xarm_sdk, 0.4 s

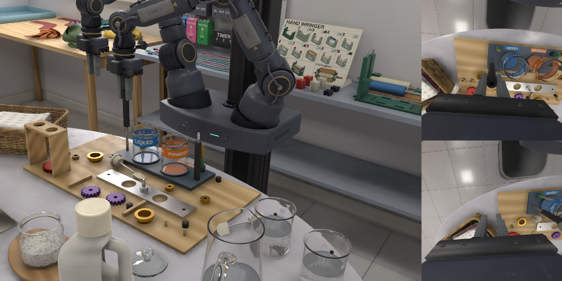R 326 -353 971, 0 0 -100, 0 100 0, 19. L 380 -147 946, 0 0 -100, 0 100 0, 19. Base. Camera 1292 822 1385, -75 -52 -41, -59 81 5
right.set_servo_cartesian([326.1, -352.6, 971.4, -180.0, -0.2, 179.9])
right.set_gripper_position(144)
left.set_servo_cartesian([379.8, -147.1, 945.7, 180.0, 0.1, 179.8])
left.set_gripper_position(149)
base.move(0.0, 0.0, 0.0)

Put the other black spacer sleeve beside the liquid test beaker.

right.set_servo_cartesian([325.9, -352.4, 971.5, -179.9, -0.3, 179.9])
left.set_servo_cartesian([378.8, -146.3, 867.0, 180.1, 0.2, 179.8])
left.set_gripper_position(2)
base.move(-0.2, -0.1, 0.0)
